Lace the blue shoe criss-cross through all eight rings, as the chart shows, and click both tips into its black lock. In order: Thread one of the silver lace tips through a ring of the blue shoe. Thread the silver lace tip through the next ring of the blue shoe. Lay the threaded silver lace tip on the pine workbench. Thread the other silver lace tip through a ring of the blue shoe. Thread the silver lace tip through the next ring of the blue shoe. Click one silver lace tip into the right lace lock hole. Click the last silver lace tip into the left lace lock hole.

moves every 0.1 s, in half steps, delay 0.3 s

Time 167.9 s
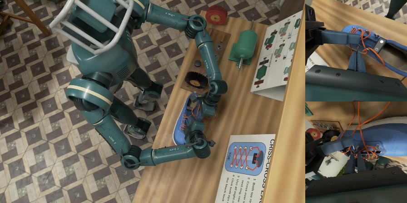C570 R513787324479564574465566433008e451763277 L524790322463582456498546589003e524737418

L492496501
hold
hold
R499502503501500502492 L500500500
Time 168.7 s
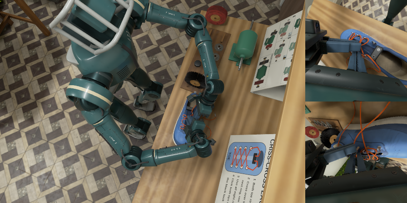C570 R513787325478563574465566433003e451762276 L521789322463582456497546589003e525736419

L500500500500500500506
R499502503
hold
L501500502
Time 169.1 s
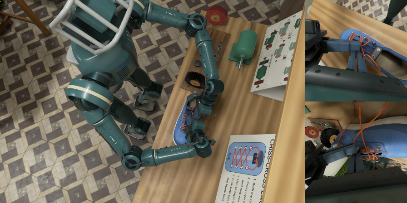C570 R513787325478563574465566433002e451762276 L521789322463582456497546589009e525736419

L506494504
L511486507
L517474513
L520470516
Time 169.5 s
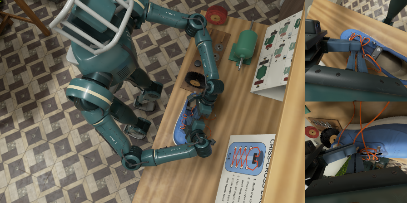C570 R513788325478563574465566434002e451762276 L521788323463582456497546589008e525736420

L515480512
hold
hold
hold
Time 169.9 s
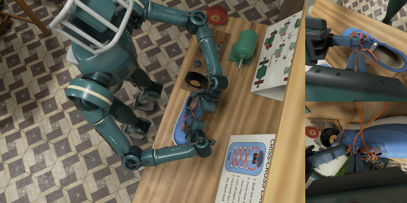C570 R513788325478563574465566433002e451762276 L525783326463582456497546589008e526734422

R494500502 L503494501
R491498503501502504500 L506488504
R487494505500504511500 L508482510
R485490505500508517500 L509478514
R484486508499510522500e496490489 L509476514
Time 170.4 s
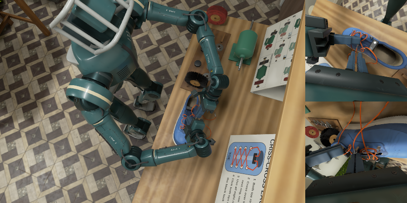C570 R512787325478563575464566434002e450763276 L526782326463582456497546589008e526733422

R484484510499512522500e494484483 L509476514
R484480510497516516500e485488480 L507478514503494501500
R479476514494518508500 L503478516504486505500
R476456515493516498500 L500480517505476509500
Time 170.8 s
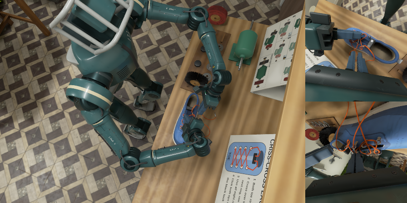C570 R509784327475560576450559436002e449761273 L527777329463582456497546589008e527731425

R473432514494514489500 L498480518506468513500
R472416512494512483500 L496480518506466513500e505480532
R472408512495510479500 L493480517506466513500
R474404511494510477500 L494482519506466513500
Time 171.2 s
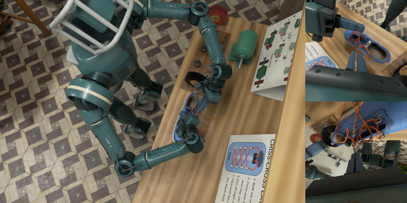C570 R504775330485564575443557440002e443758268 L528772333465581453479542588008e528728431

R474404511495510479500 L496482518506466513500
R474404511495510479500 L494482519506466513500
R474404509494510477500 L494482519506466513500
R474406509494510477500 L495482521506466513500
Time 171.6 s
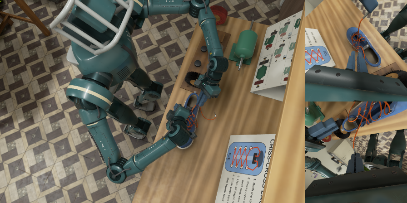C570 R498754332502569572448563442002e438751262 L526768337470581449453534581008e528724438

R476414510494510477500 L496482520506466513500
R480430509495510479500 L496482518506464513500
R482446508495508479500 L494484519506466513500
R484454508494508477500 L495482521506466513500
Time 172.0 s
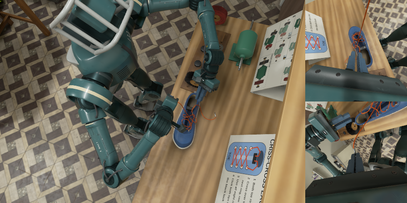C570 R493734334521571568455568442002e438742258 L525764341476581446431525568008e528720445

R486454509494510477500 L495482521506466513500e495468521
R486454509495510479500 L495480521506466513500e494466519
R484454508495510479500 L495482521506466513500e494474519
R484452508494510477500e508472497 L495482521506466513500e494480519
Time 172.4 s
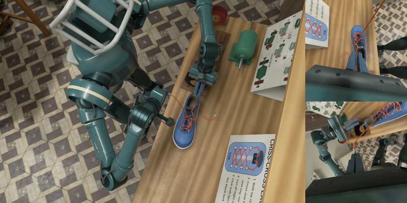C570 R489723336538569562463573442002e438736256 L524760345483582445413514548008e527715450

R484454508495510479500 L496484520506466513500
R487464506496508482500 L497486516506472511500
R493474505498506488500 L498490511505480507500
R496486501500502494500 L498494505
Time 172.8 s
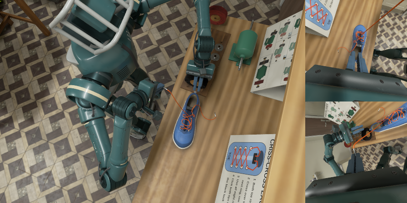C570 R486712338554564556471576441002e440729255 L523756350489583445403503524008e526710455

R498496501499500498500
R500500500 L500500500500500500500
hold
hold
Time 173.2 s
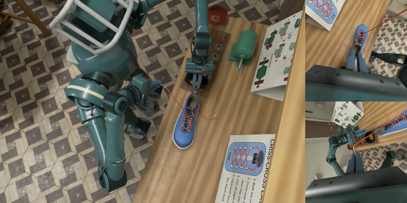C570 R485709338559561554474577441002e440726255 L522755352491584446401500516008e525708456

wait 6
L501502497501500502500
L502512482504498511500
L505526465507496525500
L509540442509492539500
L515550427513490550500
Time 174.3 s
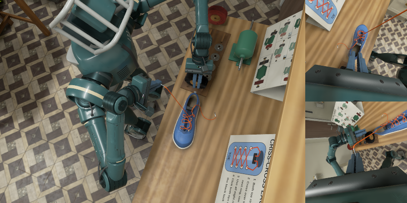C570 R485708339559561553474577441002e440726255 L523755351490584446401498515008e526709454

L515554421515490554500
L513552421515490554500
L509546429513490549500
L508540438511490543500
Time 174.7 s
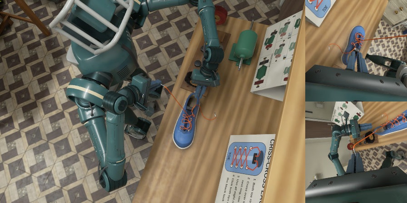C570 R485709338559561553474576441002e440726255 L525764338466581452406466508008e529719434

L502538446508492535500
L492542454505494521500
L483546464503496508500
L476548472
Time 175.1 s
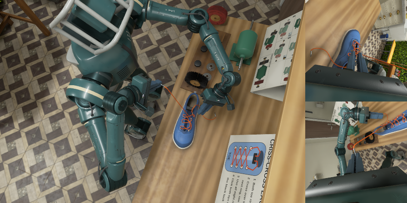C570 R485709338559561553474576441002e440726255 L527774323441568456425434498008e523730410

L474544479
L480536484
L485524488
hold
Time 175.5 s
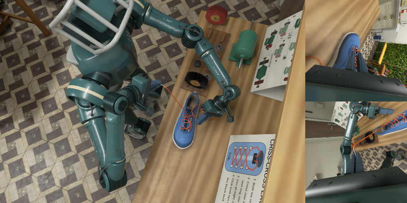C570 R485708339559561553474577441002e440726255 L522784315437565456430429496008e519736403

hold
hold
hold
L494508496
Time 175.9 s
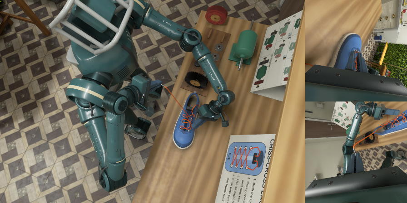C570 R485708338559561553474577441002e440726255 L520788313438565456429429496008e518738401

L488516489
L486518490
L488512491
L492506496
L497502499
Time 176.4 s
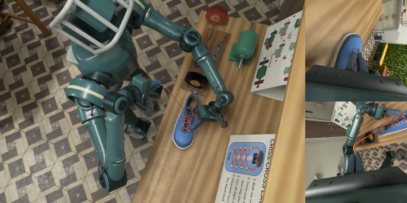C570 R485709338559561553474577441002e440726255 L518790312438565456429430495008e517739400

hold
L500500500500502500492
hold
hold
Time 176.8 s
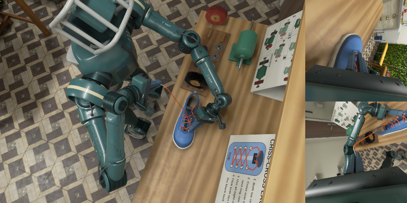C570 R485709338559561553474577441002e440726255 L517791311438565456429430495008e516740400

hold
L500500500500498500500
R502502499 L502496499500496500500
R502504499 L502492499500494500500
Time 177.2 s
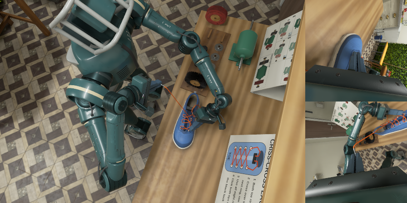C570 R485709338559561553474577441002e440726255 L517791311438565457429430496001e516740399

R502506499 L501488497500492500500
R502506499 L502486499500490500500
R502504499 L500486500500488500500
L498486501499486498500
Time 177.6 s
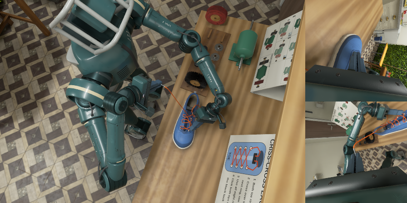C570 R485709338559561553474577441002e440726255 L517790311439565455429430494001e518739402

R498498501 L494486502499484498500
R496494501 L492488503500482500500
R498492501 L492490503502486499500
R498494501 L494492502502490499500
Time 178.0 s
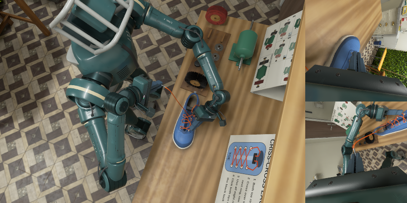C570 R485710338559561553474577441002e440727255 L517787311445566449430430487001e521737409

hold
hold
hold
hold
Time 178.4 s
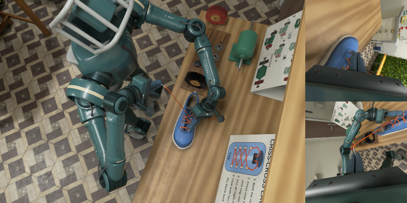C570 R485708338559561553474577441002e440726255 L515785311450566444431431479001e523736413

hold
hold
hold
hold
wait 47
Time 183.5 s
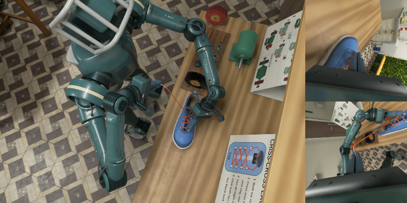C570 R485708338559561553474577441002e440726255 L515785311450566444431430479001e523736413

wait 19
R502494499
R502488499 L497502499
R502480499 L496504499
R502476499 L496504499499500498500
R502478499 L497504499
R503484501 L498502501500500500510
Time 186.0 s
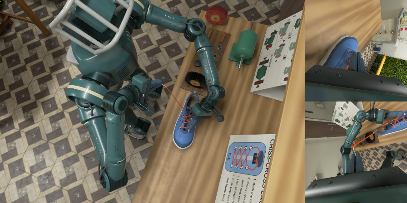C570 R485706338559561553474577441002e442724256 L515786311450566444431430479001e523736413

L498502501500500500508
R500498500
hold
hold
